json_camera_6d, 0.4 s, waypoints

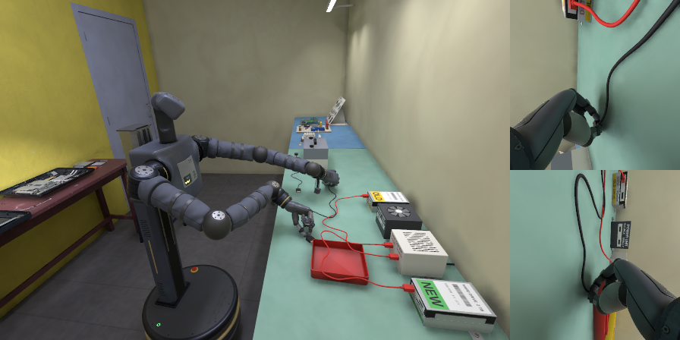R 203 250 994, 16 90 -41, 99 -12 13, 0, tips 15 40 122, 17 53 123, 6 44 68, -10 40 60, -21 40 54. L 406 83 1383, 12 38 92, -99 1 13, 2, tips 12 -34 123, 17 -57 124, 7 -45 63, -10 -43 56, -22 -42 51. Base. Camera 627, -6 -93 -37
{"right": {"position": [0.203, 0.250, 0.994], "rotation": [-0.067, 0.420, 0.905, 0.985, -0.116, 0.126], "gripper": 0.000, "thumb": [0.015, 0.040, 0.122], "index": [0.017, 0.053, 0.123], "middle": [0.006, 0.044, 0.068], "ring": [-0.010, 0.040, 0.060], "little": [-0.021, 0.040, 0.054]}, "left": {"position": [0.406, 0.083, 1.383], "rotation": [-0.037, 0.927, -0.374, -0.992, 0.013, 0.129], "gripper": 0.002, "thumb": [0.012, -0.034, 0.123], "index": [0.017, -0.057, 0.124], "middle": [0.007, -0.045, 0.063], "ring": [-0.010, -0.043, 0.056], "little": [-0.022, -0.042, 0.051]}, "base": [0.000, 0.000, 0.000]}

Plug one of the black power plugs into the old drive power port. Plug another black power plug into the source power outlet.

{"right": {"position": [0.203, 0.250, 0.994], "rotation": [-0.067, 0.419, 0.905, 0.985, -0.116, 0.127], "gripper": 0.018, "thumb": [0.015, 0.024, 0.125], "index": [0.015, 0.069, 0.126], "middle": [0.006, 0.045, 0.072], "ring": [-0.010, 0.040, 0.066], "little": [-0.021, 0.039, 0.058]}, "left": {"position": [0.406, 0.082, 1.384], "rotation": [-0.032, 0.926, -0.377, -0.992, 0.017, 0.126], "gripper": 0.000, "thumb": [0.019, -0.066, 0.108], "index": [0.022, -0.028, 0.107], "middle": [0.007, -0.045, 0.062], "ring": [-0.010, -0.043, 0.056], "little": [-0.021, -0.041, 0.051]}, "base": [0.000, 0.000, 0.000]}
